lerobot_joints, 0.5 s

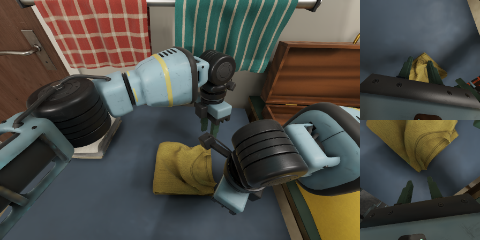R joints 113 33 -83 136 79 -95 42, 360 -93 857, 13 5 -99, 86 -51 9, 38. L joints 119 -4 -87 59 94 -93 5, 540 -72 860, -14 -4 -99, -85 -51 14, 37. Torso joints 338. Base. Head 3 46. Camera 217 4 1240, 70 4 -72, 5 -100 0
{"right_j1.pos": 113.1, "right_j2.pos": 32.9, "right_j3.pos": -83.2, "right_j4.pos": 135.8, "right_j5.pos": 78.6, "right_j6.pos": -95.5, "right_j7.pos": 41.9, "right_grip.pos": 34, "left_j1.pos": 119.3, "left_j2.pos": -4.2, "left_j3.pos": -86.6, "left_j4.pos": 59.3, "left_j5.pos": 94.3, "left_j6.pos": -93.3, "left_j7.pos": 4.6, "left_grip.pos": 34, "t1.pos": 338.3, "forward.pos": 0.0, "left.pos": 0.0, "turn_left.pos": 0.0, "pan.pos": 2.9, "tilt.pos": 45.7}

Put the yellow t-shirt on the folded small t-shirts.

{"right_j1.pos": 116.4, "right_j2.pos": 24.4, "right_j3.pos": -86.7, "right_j4.pos": 134.0, "right_j5.pos": 77.9, "right_j6.pos": -100.1, "right_j7.pos": 31.3, "right_grip.pos": 39, "left_j1.pos": 118.6, "left_j2.pos": -2.3, "left_j3.pos": -85.4, "left_j4.pos": 58.1, "left_j5.pos": 97.1, "left_j6.pos": -93.9, "left_j7.pos": -15.5, "left_grip.pos": 39, "t1.pos": 338.2, "forward.pos": 0.0, "left.pos": 0.0, "turn_left.pos": 0.0, "pan.pos": 2.9, "tilt.pos": 45.7}
